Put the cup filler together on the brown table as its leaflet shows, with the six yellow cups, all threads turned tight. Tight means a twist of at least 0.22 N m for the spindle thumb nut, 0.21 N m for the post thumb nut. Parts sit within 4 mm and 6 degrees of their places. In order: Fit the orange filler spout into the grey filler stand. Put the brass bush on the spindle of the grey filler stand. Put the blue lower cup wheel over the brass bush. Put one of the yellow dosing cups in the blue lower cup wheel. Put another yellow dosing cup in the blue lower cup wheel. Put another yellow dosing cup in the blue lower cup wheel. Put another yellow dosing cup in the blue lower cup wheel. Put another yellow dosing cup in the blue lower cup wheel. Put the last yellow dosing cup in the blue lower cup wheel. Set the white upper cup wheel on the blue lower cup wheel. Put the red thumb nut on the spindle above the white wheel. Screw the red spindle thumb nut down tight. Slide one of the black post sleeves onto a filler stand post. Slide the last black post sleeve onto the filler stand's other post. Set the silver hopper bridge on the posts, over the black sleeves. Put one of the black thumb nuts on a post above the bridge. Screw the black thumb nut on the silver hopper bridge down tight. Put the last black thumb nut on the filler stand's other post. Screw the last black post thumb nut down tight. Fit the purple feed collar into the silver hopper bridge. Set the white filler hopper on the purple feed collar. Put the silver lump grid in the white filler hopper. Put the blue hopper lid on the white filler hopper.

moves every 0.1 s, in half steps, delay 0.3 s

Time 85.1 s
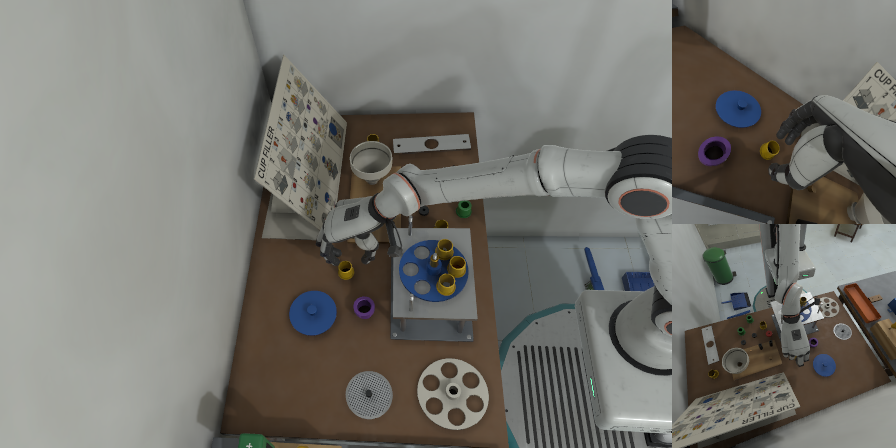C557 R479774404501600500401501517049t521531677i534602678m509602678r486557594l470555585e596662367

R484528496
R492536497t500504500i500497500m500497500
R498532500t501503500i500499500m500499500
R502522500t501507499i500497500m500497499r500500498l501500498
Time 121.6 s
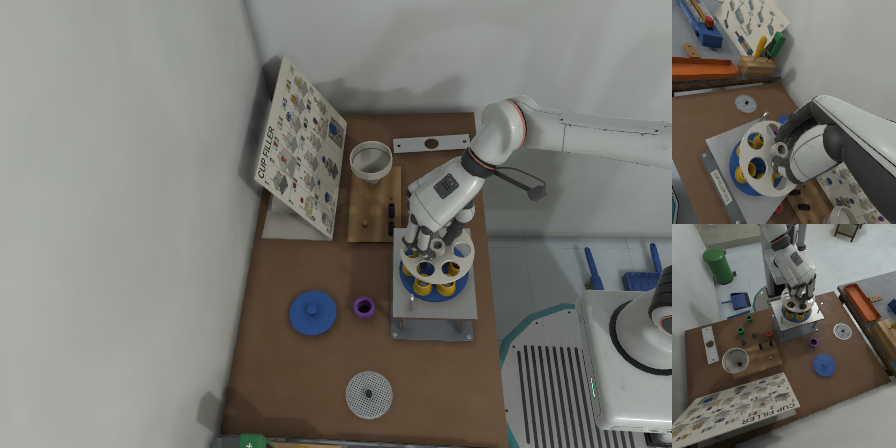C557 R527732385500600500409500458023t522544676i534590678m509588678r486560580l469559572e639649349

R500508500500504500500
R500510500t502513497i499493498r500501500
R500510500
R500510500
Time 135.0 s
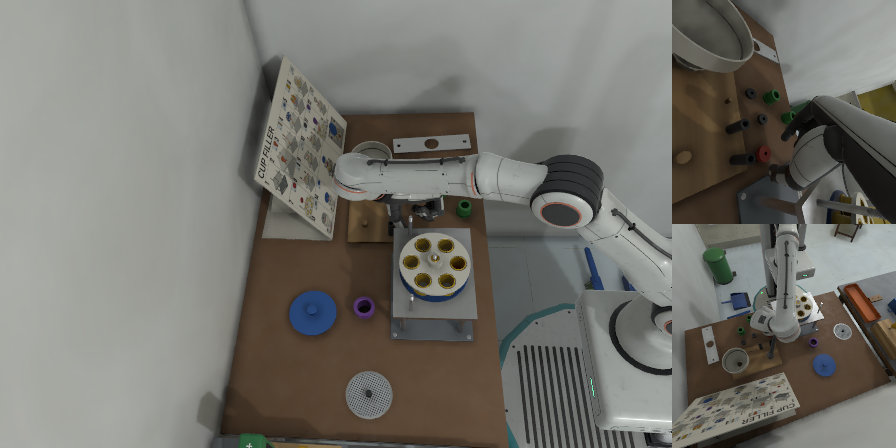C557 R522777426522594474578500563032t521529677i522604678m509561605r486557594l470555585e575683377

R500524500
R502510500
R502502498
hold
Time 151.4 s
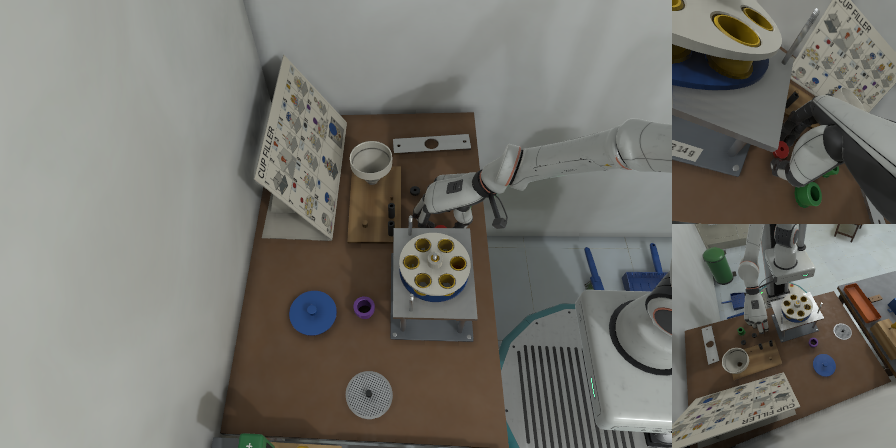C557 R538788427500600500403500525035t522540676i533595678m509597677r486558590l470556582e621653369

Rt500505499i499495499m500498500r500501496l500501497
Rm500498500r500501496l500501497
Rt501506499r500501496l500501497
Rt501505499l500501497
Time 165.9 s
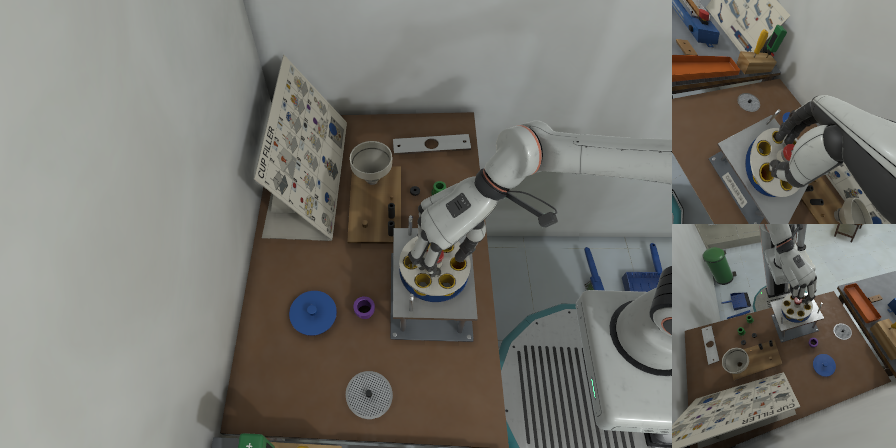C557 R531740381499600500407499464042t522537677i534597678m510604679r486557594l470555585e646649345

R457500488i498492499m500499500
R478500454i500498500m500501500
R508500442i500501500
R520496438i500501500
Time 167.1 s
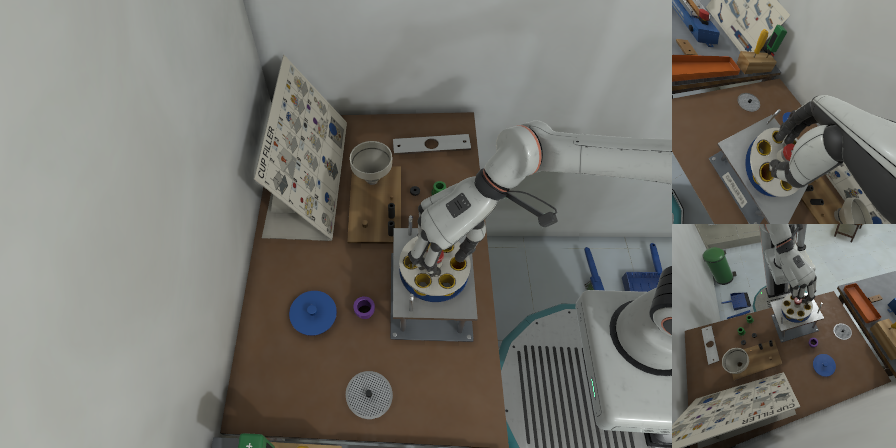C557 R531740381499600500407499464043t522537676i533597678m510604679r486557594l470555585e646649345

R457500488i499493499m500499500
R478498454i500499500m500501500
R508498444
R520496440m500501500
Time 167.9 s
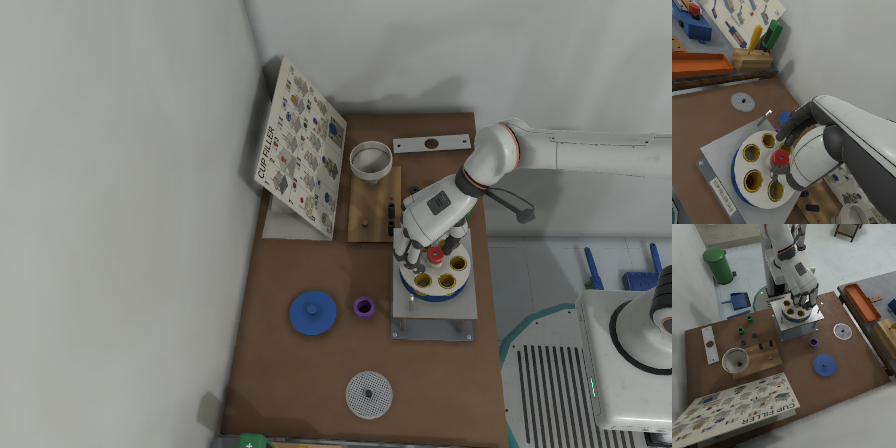C557 R524740380500600500407500464046t518529677i533597678m509597678r486557594l470555585e638649349

R494500566
R474502582t499499500
R470504579m499491498
R462502538m499495499
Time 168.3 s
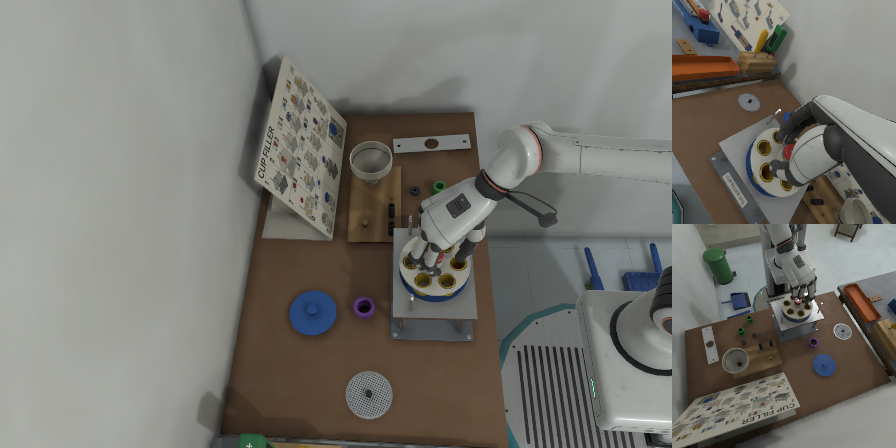C557 R531740381499600500407499464042t522537677i533597678m510604679r486557594l470555585e646649345

R457500488i499493499m500499500
R478498454i500499499m500501500
R508498444
R520496440i500501500
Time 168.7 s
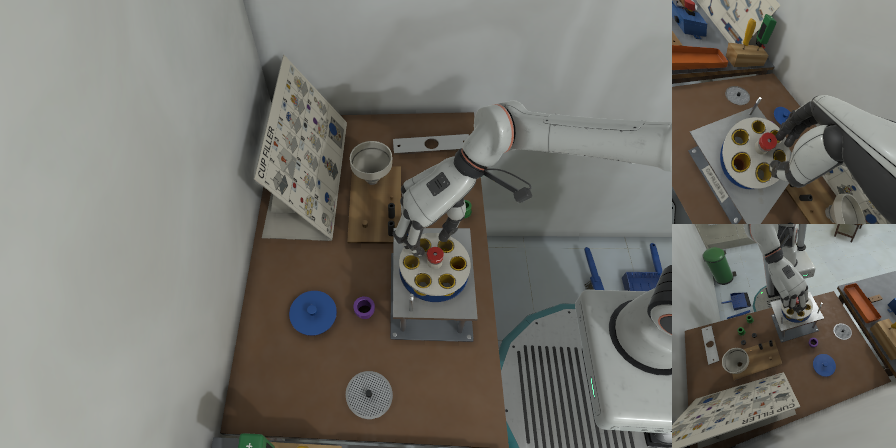C557 R523741392500600499407500464039t521536677i534597678m509596678r486557594l470555585e634649352

R520498438t506504499
R524500464t509509499
R528500505t504506499
R514500538t500501500
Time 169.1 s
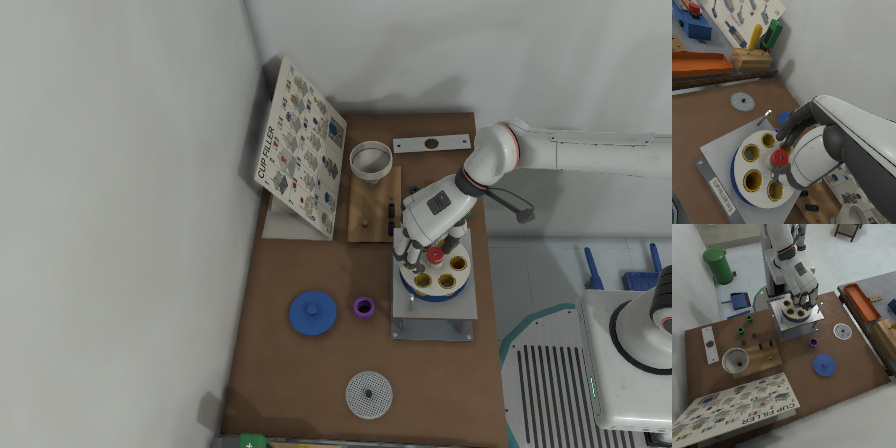C557 R523741382500600501407500464047t514528677i534597678m509597678r486557594l470555585e638649349

R495498548t499499500
R490500535
Rt499499500
hold
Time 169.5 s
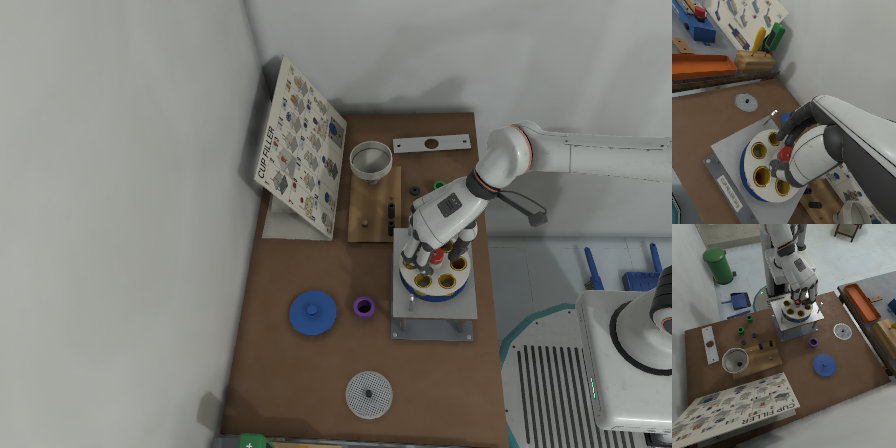C557 R527740382499600500406499465039t523537676i534597678m509597678r486557594l470555585e643649347

Rt499502500i500498500m500498500
R500500500t500502500i500499500m500499500
Rt500506499i500497499m500497499r500500496l500501497
Rt500499500i500499500m501500500r500500501l501500500
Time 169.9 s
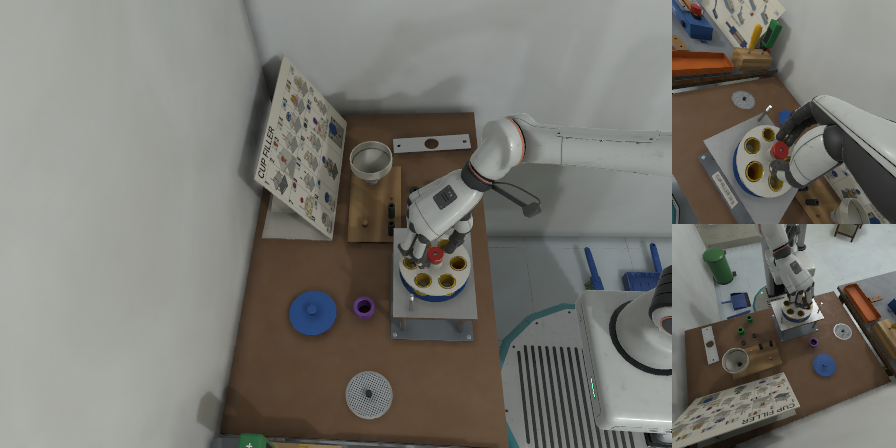C557 R526741385500600500407500465040t521536676i534597678m509597678r486557594l470555585e639649349

Rt500503500i500499500m500498500r500500499l500500499
Rt500499501m500500501r500500502l500499502
Rt500501500m500499500l500500501
Rt500499500
Rt500499500
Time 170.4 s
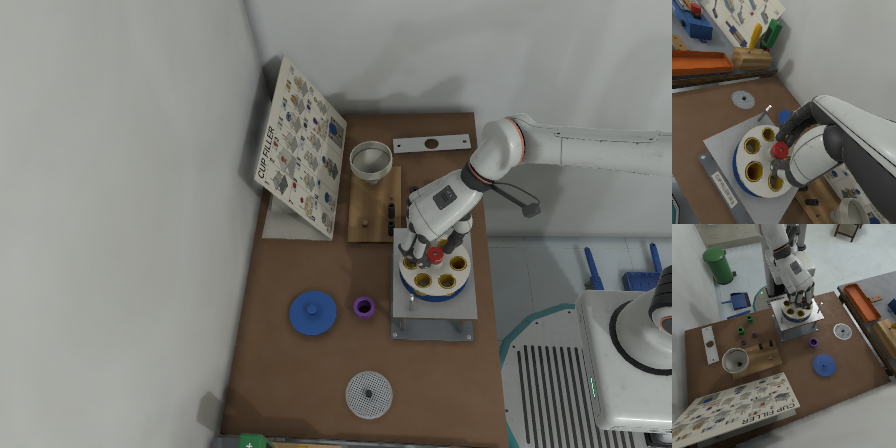C557 R526741385500600500407500465034t521539676i534595678m509595678r486557593l470556583e639649349

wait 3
Rt500502500i500499500m500498500
Rt500504500i500496500m500496500
Rt500504500m500496500
Rt500504500i500500501m500501500
Rt500504499i500499500m499498499
Rt501513496i499494498m499493497r500500496l500501497
Rt502522493i498489496m499488496l501501496
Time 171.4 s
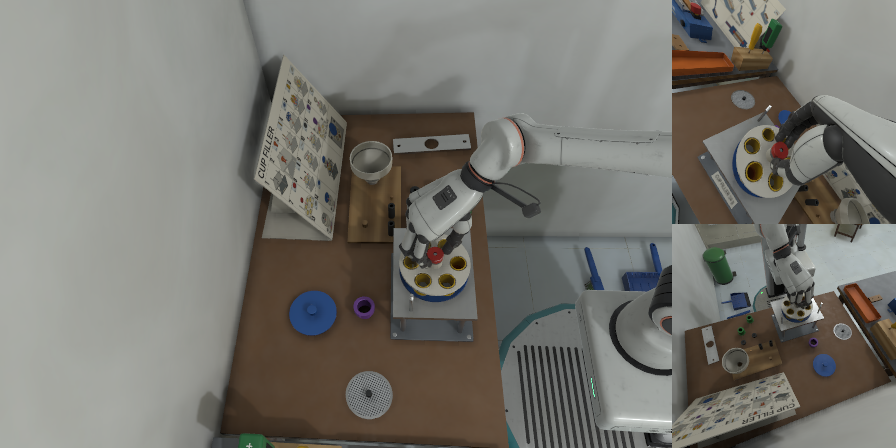C557 R526741385500600500406500465030t521541677i534593678m509593678r486557594l470556585e639649349

Rt502520494m500490497r500500496
R500498500500504500500t501514496i499493498m500493498r500500496l501501496
R500498500500516500500r500500496
R502498500500530500500r500501496l500501497
R502498500500536500500r500501496l500501497
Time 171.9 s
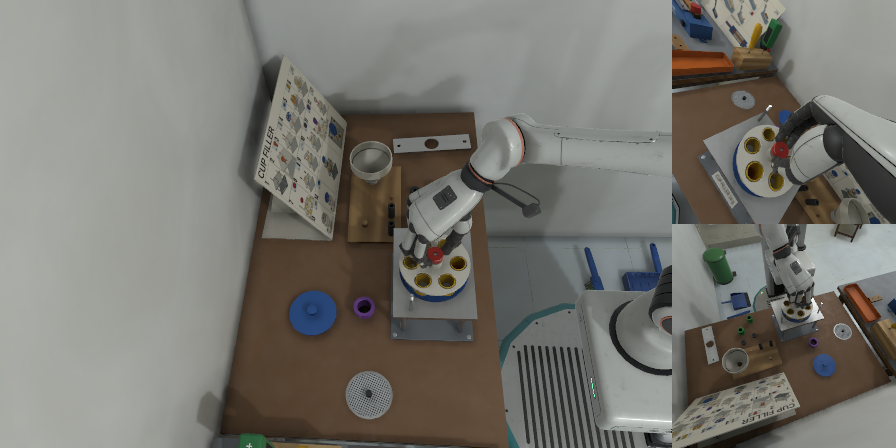C557 R526741385500600500406500465026t522543676i533592677m508591677r486557590l470556581e639649349

R500498500500536500500
R500498500502538500500r500501496l500501497
R500498500502538500500
R500498500502538502500t506514496r499501497l500501497
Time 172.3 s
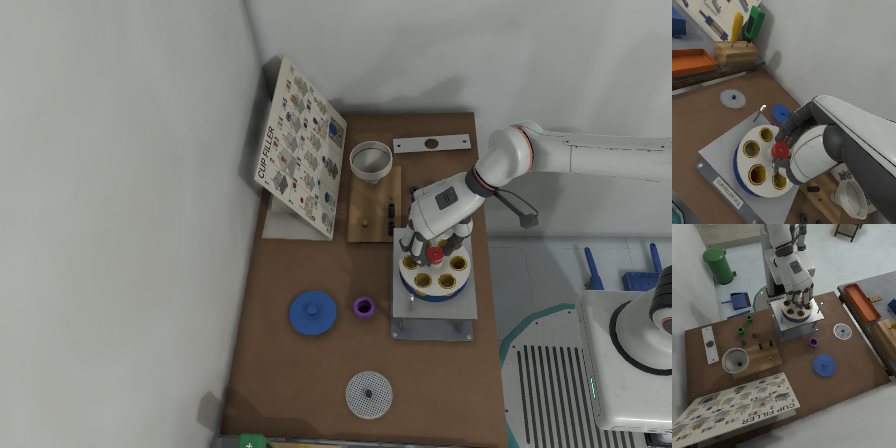C557 R526741385500600499401500483026t519544676i534591677m509591678r486558585l470558577e644649346

R500498500500538500500
R500498498500536500500t507517496i498492498m500492497r499502499
R500498498502538500500t508519495i498491498m500491497r500502499
R502498498502538500500t509522494i498490498m499489496
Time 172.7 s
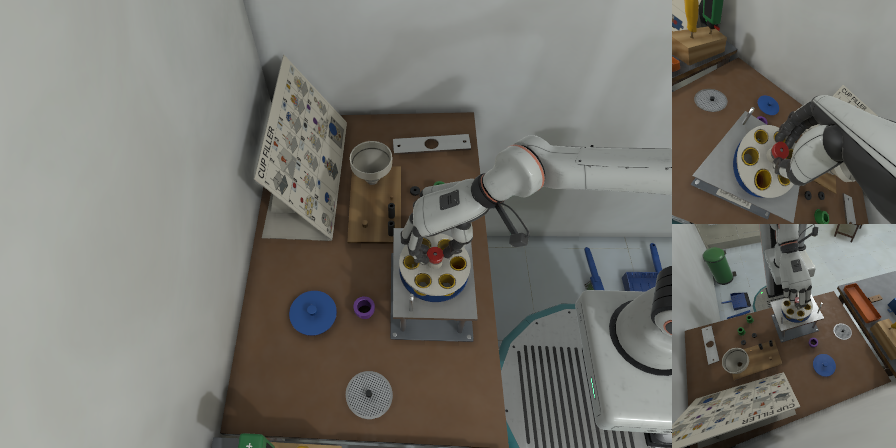C557 R526741385500600499401500512026t518543676i534591677m509591678r486559581l469559573e650650344

R502498498500538498500i498490497
R502500500500538498500
R500500500500538498500t510521494m500488495
R502500500500540498500
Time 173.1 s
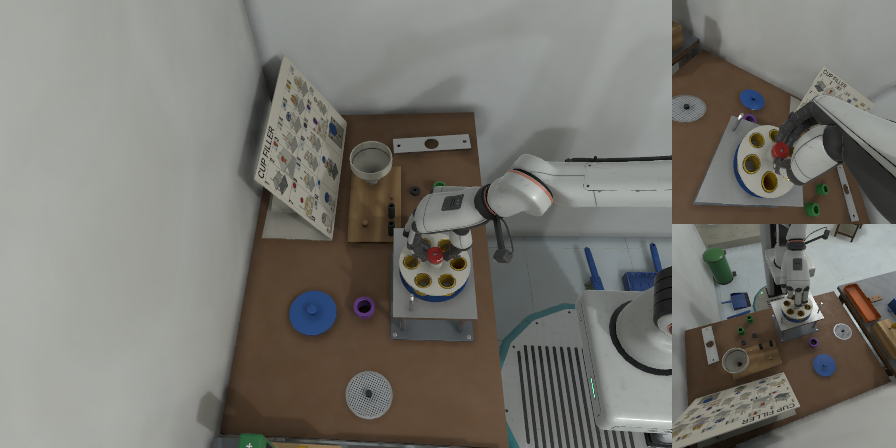C557 R526741384500600500406500535026t517544676i534591678m509591678r486560579l469560572e653650344

R502500500500538500500
R502500500500530500500t513521494
R500500500500520498500
R498500498500516498500
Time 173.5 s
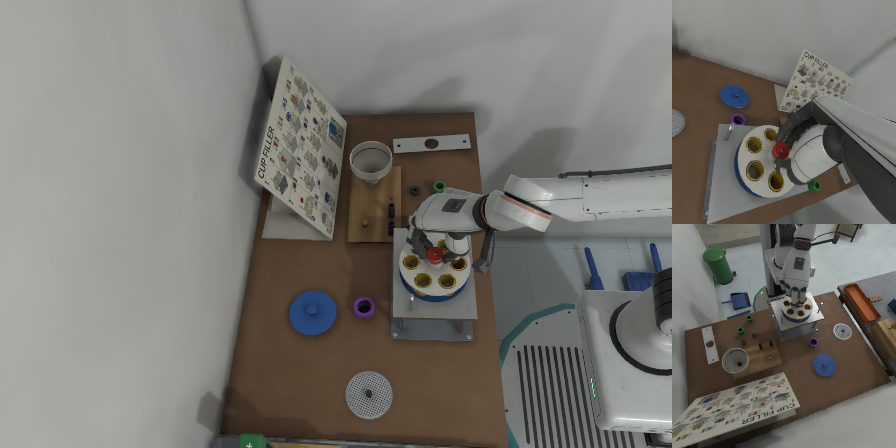C557 R526741384500600499422500562026t516544675i534590677m509592678r486561579l469559572e653650346

R498500498500514498500
R498500498500514498500t515522493i497489496m499491496
R498500496500514500500
R500500500500498500500
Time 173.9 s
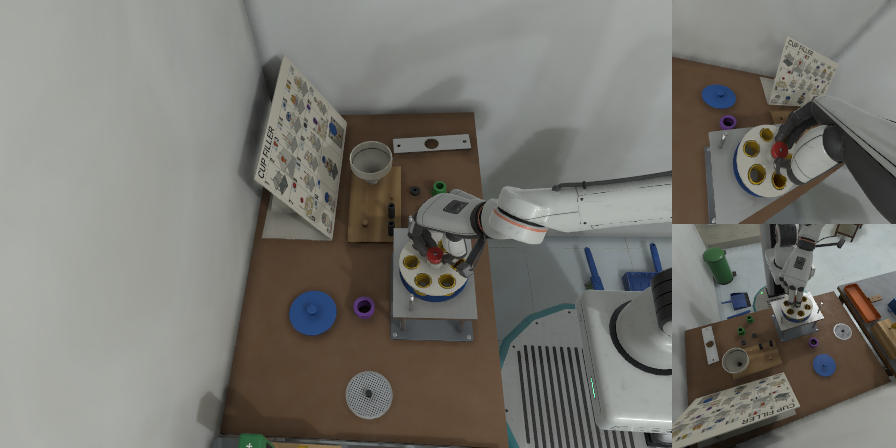C557 R526741385500600500433500575025t516544675i534591678m509590677r486561579l469559572e651650347

hold
Rt516522494i497488497
hold
hold
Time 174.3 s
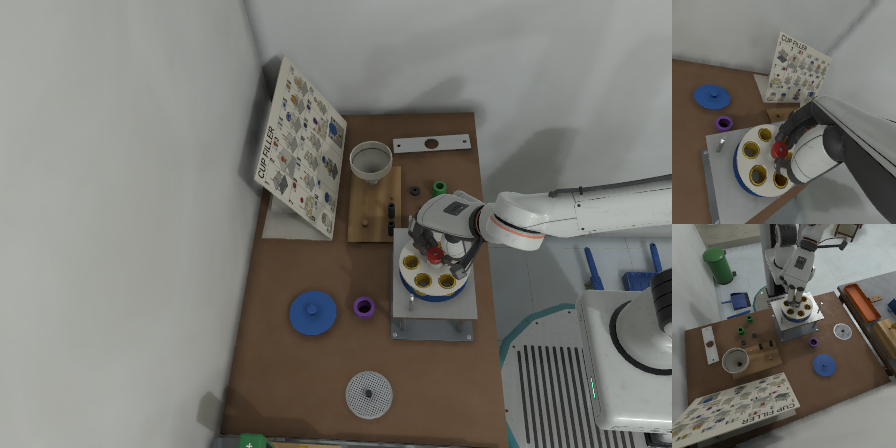C557 R527741385500600501436499577024t516545675i534592677m508589677r486561579l469559572e650650347

R500500500500500500500t517522493i497487496m500492497
hold
hold
hold
Rt513521493m500493498
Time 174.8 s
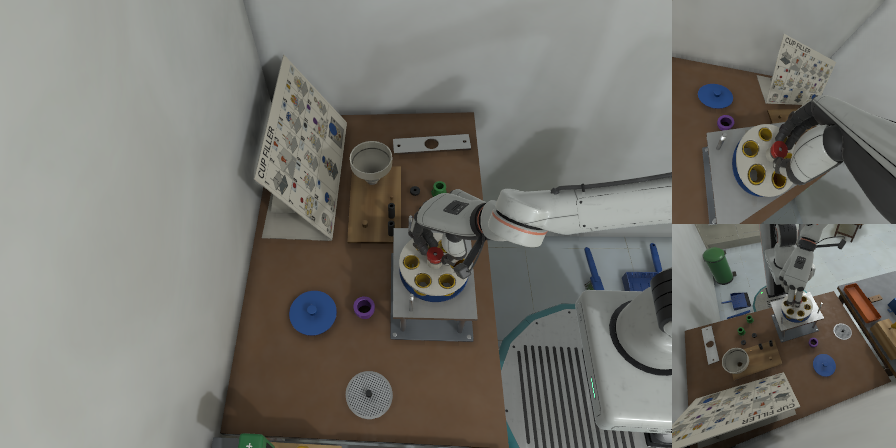C557 R527741385500600501435499576025t518544676i534592678m508589676r486561579l469559572e650650347

Rt508510498i499494499m500497499
Rt500499500i500501500m500501500
hold
Rt501499500i500502500m500502500
Rt502499500i500502500m500502500
Rt501497500i500503500m500503500
Rt501496500i500503500m500504500
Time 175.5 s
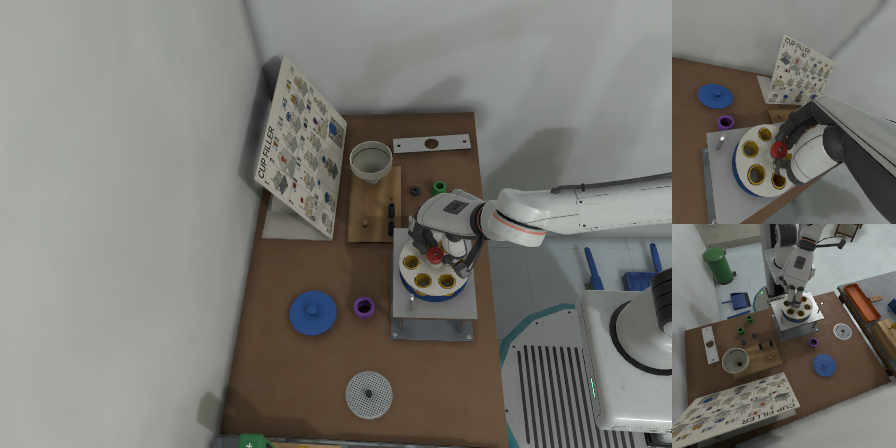C557 R527741385500600501435499576027t517543676i534593678m508590677r486561579l469559572e650650347

Rt500497500i500501500m500502500
Rt502497500i500499500m500502500r500500504l500498505
Ri500499500m500502501r501498505l500498504
Rt502498501r501497510l500497508
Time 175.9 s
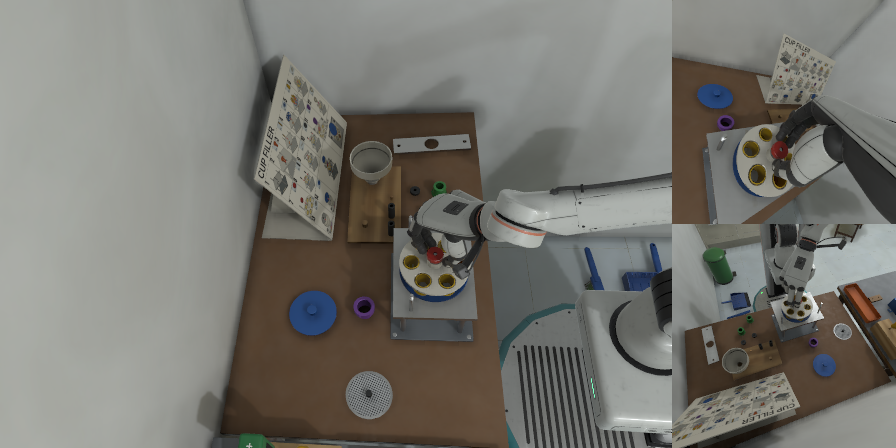C557 R527741385500600501435500576033t518540676i534596678m508593677r486561579l469559572e650650347

Rt502499501i500501500r499499506l501500505
Rm501501500r499500505l501501504
Rt501500500r499500503l501500502
Rt500502500r500499504l501498504
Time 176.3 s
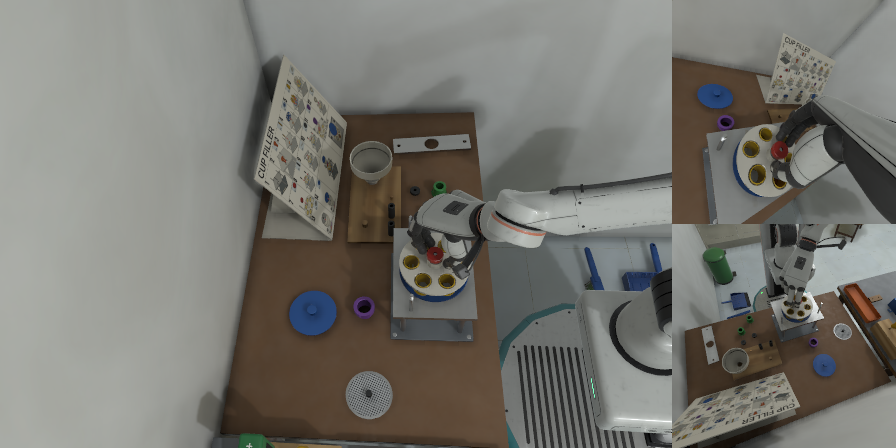C557 R527741385500600501435500576039t520536676i534596678m508596678r487558586l469557577e650650347

R500486504500502500500t500505500i500496500m500496500
R497464508
R487458533500496500500i500496500m500496500r500500501
R475468566500484500500t500504499i500499500m500499500r500499500
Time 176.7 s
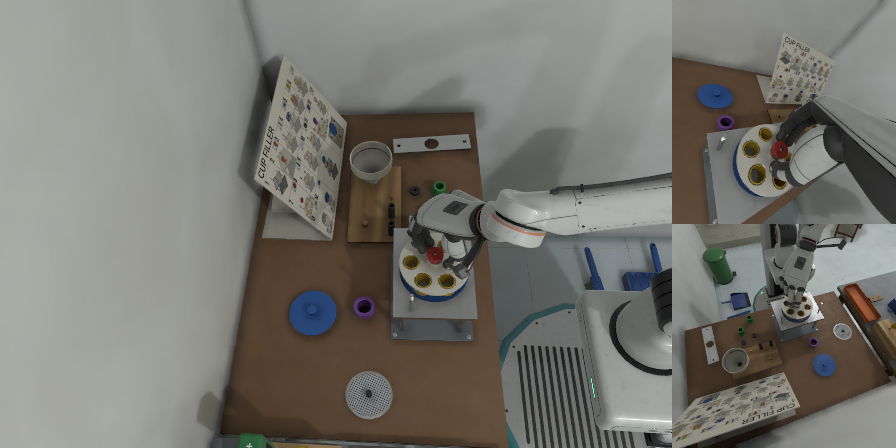C557 R527741385500600501435500576040t521536677i534597678m509597678r486558592l470556583e650650347

R467486589498472500500t501508498i500498499m500498499r500500497l500501497
R466498597500466502500t500499500i500499500m500500501r500500501l501500500
R466508597502466502500t500497501m500500501r500500501l500500501
R469516591502468504500
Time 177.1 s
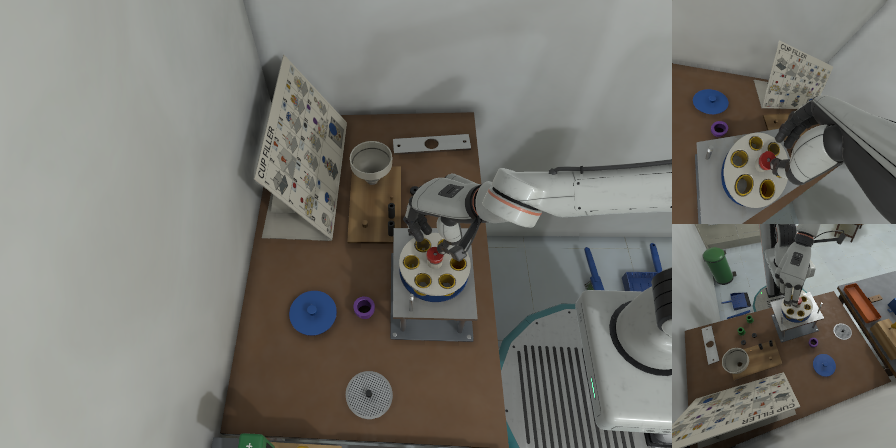C557 R524734392501600500432500573030t521541677i534593678m509592678r486557594l470555585e648649347

R471530586502466504500
R474542580502466504500
R477560568502466504500
R482578557502466504500
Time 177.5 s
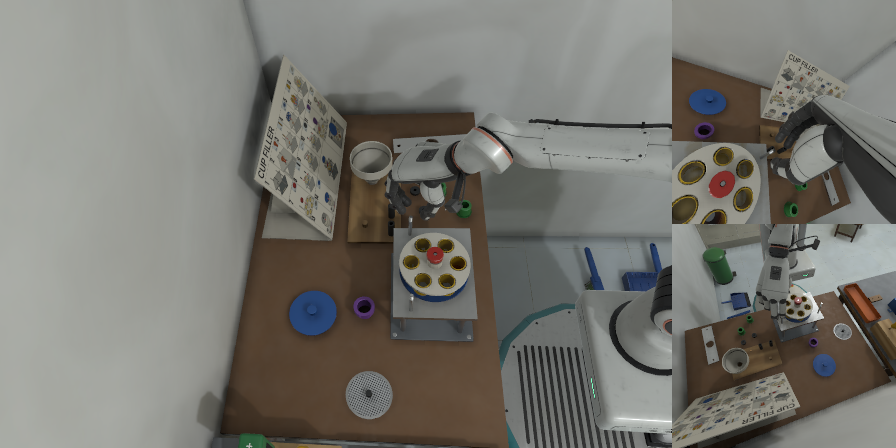C557 R516735412501600499415502553030t521541677i534592678m509592678r486557594l470555585e635649351

R488590541502466502500
R494592523502470502500
R499584512500476502500
R500562504500486504500
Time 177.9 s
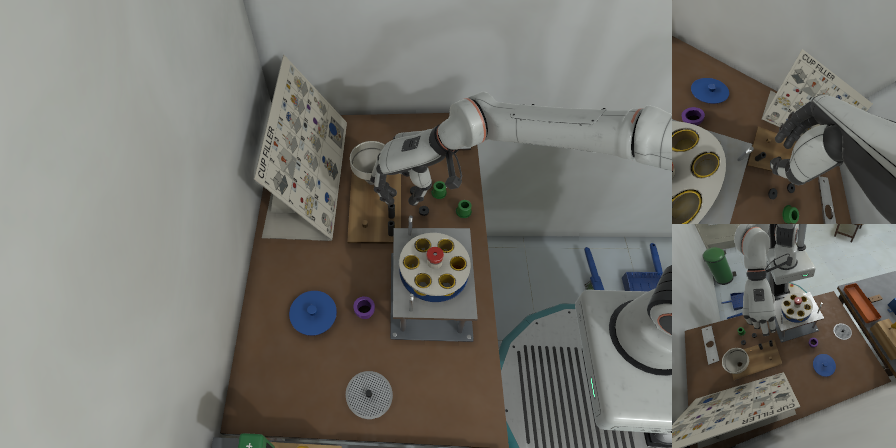C557 R511748427501600499404501528030t522541677i534592678m509592678r486557594l469555585e621652363

R502540500
hold
R502502498500500500500
hold
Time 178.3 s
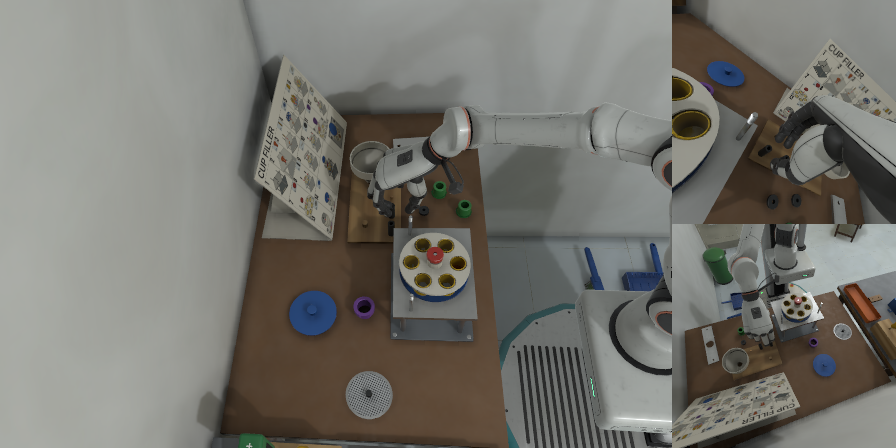C557 R510766431501600500400501510030t522541677i534592678m509592678r486557594l469555585e613656372

hold
R491508491502498500500
R481518486
R483534488500498500500
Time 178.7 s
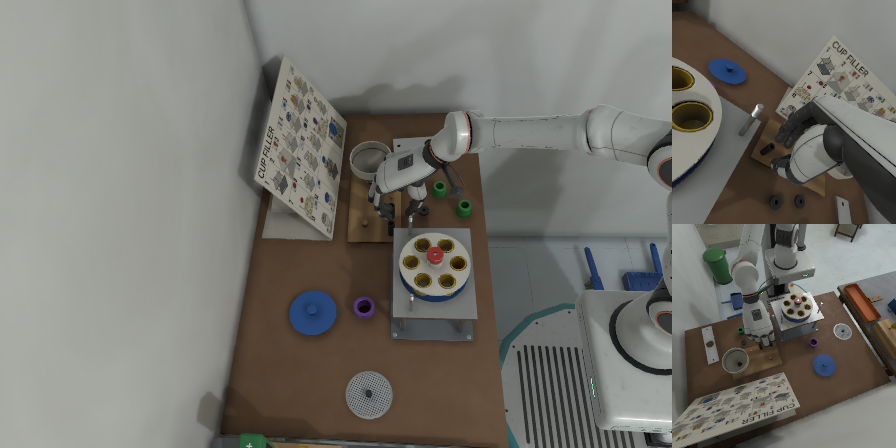C557 R510768431500600499400500510030t522541677i534592678m509592678r486557594l469555585e612656372

R490542495t500504500i500498501m500496500
R496540496t500503499i500499500m500498499
R500528498502498502500t500507498i500497499m500496498r500500498l501500498
R502514498t500502500m500499500r500501500l501500500
